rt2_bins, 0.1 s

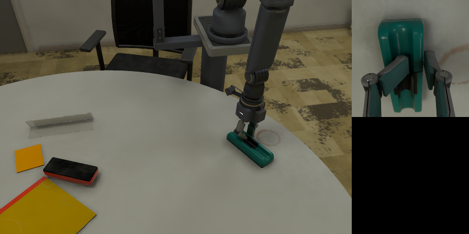R 379 3 31, 0 0 -100, -44 90 0, 35. Camera 1088 -329 744, -76 12 -64, 16 99 0

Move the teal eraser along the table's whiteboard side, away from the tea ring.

0 132 127 136 128 128 128 56
